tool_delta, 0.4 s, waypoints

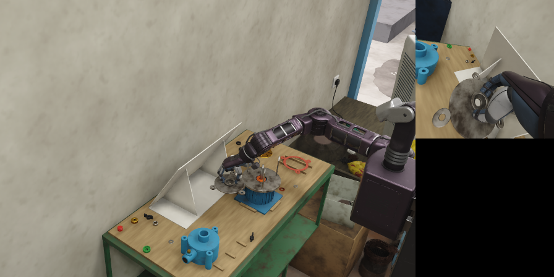R 129 1048 1336, -1 100 0, -98 -1 18, 35, tips 12 14 104, 20 62 105, 6 61 105, -8 35 48, -18 34 43. Base. Camera 1238, 2 54 84, 100 -5 0

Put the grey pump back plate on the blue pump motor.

R461503423500501464485t501519496i499490498m500492498r500500500l501499501
